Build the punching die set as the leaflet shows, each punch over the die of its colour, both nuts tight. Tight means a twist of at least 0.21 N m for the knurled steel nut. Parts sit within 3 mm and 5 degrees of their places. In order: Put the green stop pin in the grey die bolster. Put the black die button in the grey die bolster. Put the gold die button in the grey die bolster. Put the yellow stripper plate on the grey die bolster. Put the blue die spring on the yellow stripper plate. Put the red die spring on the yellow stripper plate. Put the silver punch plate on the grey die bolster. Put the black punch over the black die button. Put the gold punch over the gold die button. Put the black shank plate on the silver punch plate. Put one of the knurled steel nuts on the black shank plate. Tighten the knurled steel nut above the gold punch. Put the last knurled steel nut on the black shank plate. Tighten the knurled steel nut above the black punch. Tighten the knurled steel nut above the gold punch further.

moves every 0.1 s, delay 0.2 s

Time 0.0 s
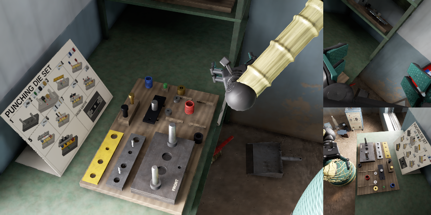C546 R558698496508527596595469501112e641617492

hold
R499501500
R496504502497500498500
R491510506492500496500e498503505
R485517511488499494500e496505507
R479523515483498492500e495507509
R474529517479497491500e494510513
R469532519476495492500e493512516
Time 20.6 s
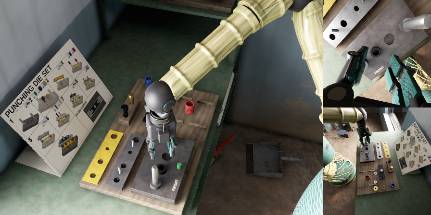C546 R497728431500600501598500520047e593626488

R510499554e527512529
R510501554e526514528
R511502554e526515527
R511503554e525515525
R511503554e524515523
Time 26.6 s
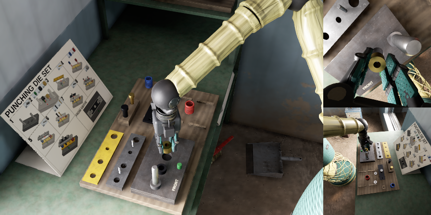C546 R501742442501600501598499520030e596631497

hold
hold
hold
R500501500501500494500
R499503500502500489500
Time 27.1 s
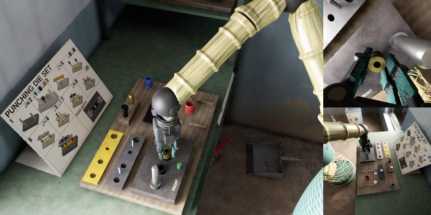C546 R501748443500600501598500520030e593633497

R498505500503500488500
R498505500502500490500
R498503499501500494500
R497501499
R498501498
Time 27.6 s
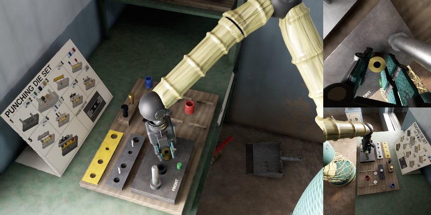C546 R500750443517598504597483519030e584635493

R499501498
R499501501
R499501502500500501500
R500501502499500505500
R501501501498500510500
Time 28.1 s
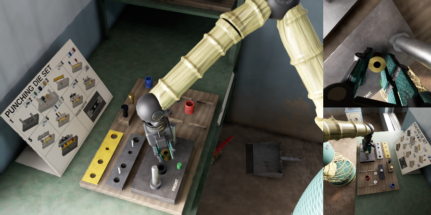C546 R500750442518598504596481519030e582636492

R502501500498500512500
R503500500498500512500
hold
R501499500499501502500
hold
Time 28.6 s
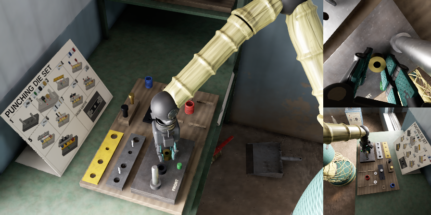C546 R501751443501600501598499520030e590634496

R500499500500500500500
R500499500e500502503
R500503499
R500507500500500500510
R500505500500500500508
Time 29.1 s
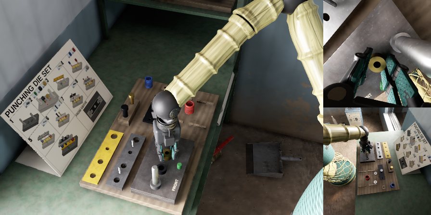C546 R501751443500600500598500519030e591634497

hold
hold
R500498499
R500487499
R500473500
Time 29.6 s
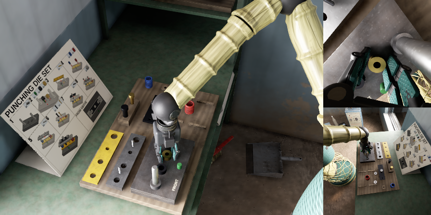C546 R501753443500600500598500519038e590635497

R497460500
R491455500500502500529e512491496
R475469502500507500500e494496491
R458489505500511500500e474502485
R448503505500513499500e462507481
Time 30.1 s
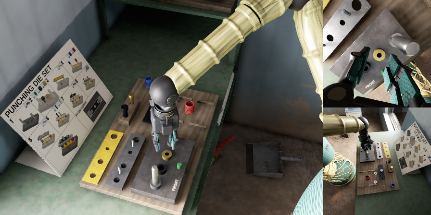C546 R498735443500600500599500517048e596631496

R447508505500514500500e459510481
R448509505501515501500e460512481
R448509506501514501500
R448510506500514501500
R448512506500514501500
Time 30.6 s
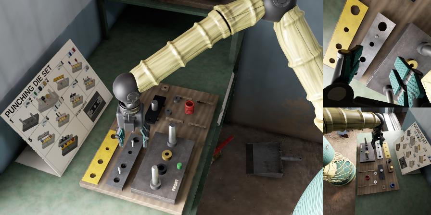C546 R471737446501600501600499491067e578634487

R453519506500513501500
R460526504501511501500
R475528503501506501500
R490524501
R498514501500501501500
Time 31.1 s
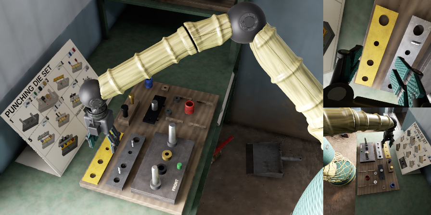C546 R446747448501600500595499469067e557645477

R500505500500501501500e499503504
hold
hold
R500509499
R500519498
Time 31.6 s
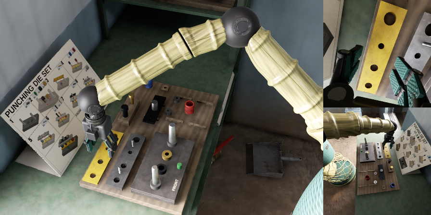C546 R445752449501600500595500468067e554649477

R500522499
R500516500
R501508500
hold
R500500500
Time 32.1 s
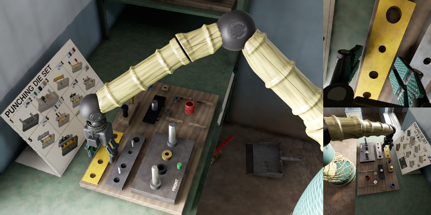C546 R445760448500600500595500468068e551652477

R500500500500500500476
hold
hold
hold
R499498500
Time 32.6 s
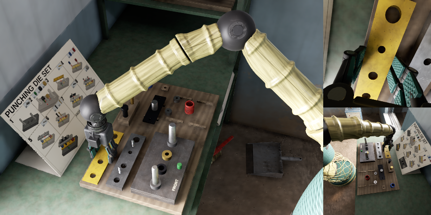C546 R445761448501600500595500468055e551652477

R499488499
R501474499
R508459497
R516452495e522478503
R528459493e529475506
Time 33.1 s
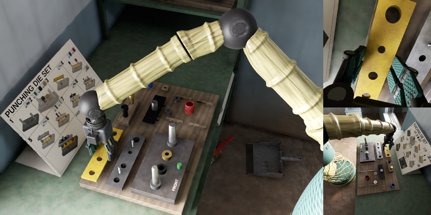C546 R446754448501600500595500468056e553650477

R539470491
R544475489
R545475488
R545475488
R545475488e537478507
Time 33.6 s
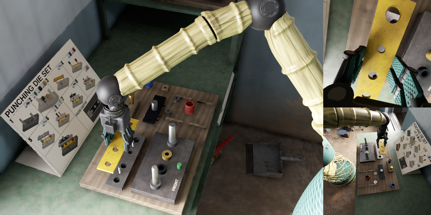C546 R464737444500600501595501468056e569636479

R545475488
R545476489
R545478489
R541483489
R529497492
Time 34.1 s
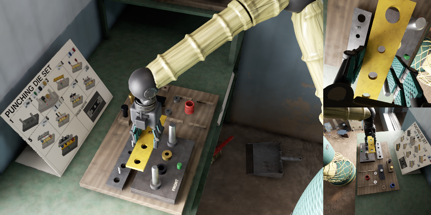C546 R488725438500600501595500468056e590623481

R515509496
R505509499
R501502499
hold
hold
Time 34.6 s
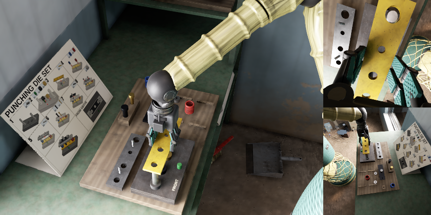C546 R498726436501600501595500468056e599619482

hold
hold
R500500500
R501502500
R501503500499500500500
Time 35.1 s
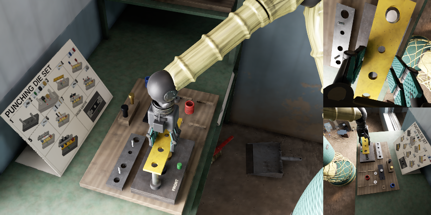C546 R498726435500600501595500468056e599619482

R500503500
R500504500e497504503
R500505499e497503502
Re499502501
hold
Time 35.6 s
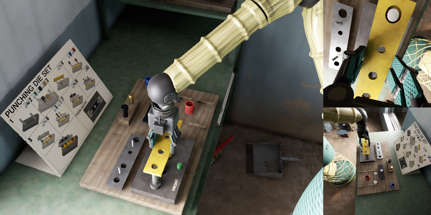C546 R499729436501600500595499468056e598620483

hold
hold
R500508500
R500519500
R500526500
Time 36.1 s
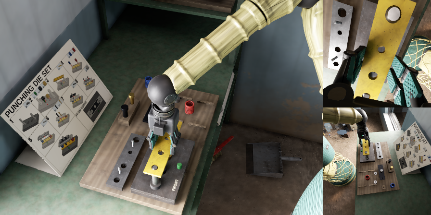C546 R499730436500600500595499468056e598621483

R500525499
R500524500
R500521500
R500515500e491505502
R500511500500500500510e494504502
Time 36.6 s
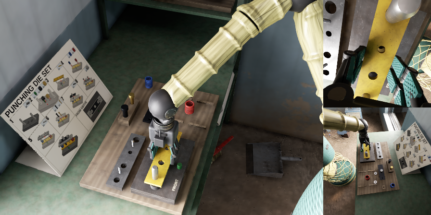C546 R499745436500600500595500468056e591623483

R500505500e497502500
hold
hold
R501498499
R501487499
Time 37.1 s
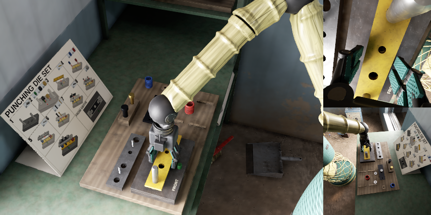C546 R499749436500600500595500468066e588625483

R500472500
R500458500e520491502
R500451501501500500484e522491502
R498452512502498500500
R496460523502495500500
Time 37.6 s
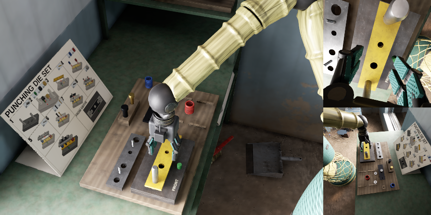C546 R499735436500600500595500468066e594622483

R493478538503492500500
R492495549505490500500
R491506553506489500500
R491509553506489500500e502514520
R492510552506489500500e502515520
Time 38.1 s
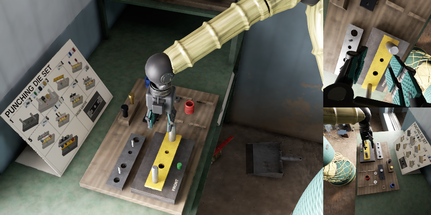C546 R496721454499600506598502481050e603622489

R491510553506489500500e502514519
R491510553506489501500e502513518
R491510553507489501500e502513517
R492510553507489501500e502514516
R491510553506489501500e502515516
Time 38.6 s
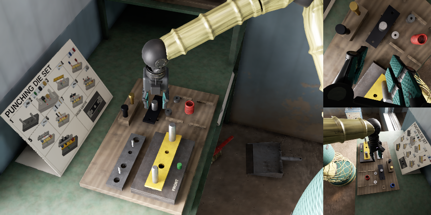C546 R491726483496599515600503502050e605630500

R491510553506489500500e502515516
R491510553506489500500e501515516
R491510553507489501500e502515516
R492510553507489501500e502516515
R492510553506489501500e501516514
